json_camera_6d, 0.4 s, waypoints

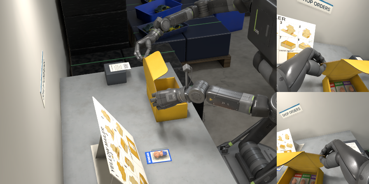R 27 -176 1788, 3 95 -32, -100 4 2, 0, tips 16 43 121, 20 56 124, 4 58 124, -13 58 122, -28 59 109. L 87 17 1510, -24 5 97, 94 -22 24, 0, tips 16 -44 121, 20 -57 124, 4 -59 124, -13 -58 122, -27 -59 109. Base. Camera 1085, -5 -81 -58
{"right": {"position": [0.027, -0.176, 1.788], "rotation": [-0.031, -0.323, -0.946, -0.999, 0.041, 0.019], "gripper": 0.000, "thumb": [0.016, 0.043, 0.121], "index": [0.020, 0.056, 0.124], "middle": [0.004, 0.058, 0.124], "ring": [-0.013, 0.058, 0.122], "little": [-0.028, 0.059, 0.109]}, "left": {"position": [0.087, 0.017, 1.510], "rotation": [-0.224, -0.975, -0.003, 0.945, -0.218, 0.245], "gripper": 0.000, "thumb": [0.016, -0.044, 0.121], "index": [0.020, -0.057, 0.124], "middle": [0.004, -0.059, 0.124], "ring": [-0.013, -0.058, 0.122], "little": [-0.027, -0.059, 0.109]}, "base": [0.000, 0.000, 0.000]}

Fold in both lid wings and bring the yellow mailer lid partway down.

{"right": {"position": [0.051, -0.178, 1.788], "rotation": [-0.151, -0.331, -0.931, -0.980, -0.075, 0.186], "gripper": 0.000, "thumb": [0.017, 0.056, 0.116], "index": [0.020, 0.047, 0.121], "middle": [0.004, 0.054, 0.123], "ring": [-0.012, 0.055, 0.120], "little": [-0.028, 0.056, 0.109]}, "left": {"position": [0.108, 0.013, 1.515], "rotation": [-0.331, -0.942, -0.056, 0.859, -0.325, 0.395], "gripper": 0.000, "thumb": [0.017, -0.057, 0.116], "index": [0.020, -0.048, 0.121], "middle": [0.005, -0.054, 0.122], "ring": [-0.013, -0.056, 0.121], "little": [-0.027, -0.057, 0.109]}, "base": [0.000, 0.000, 0.000]}
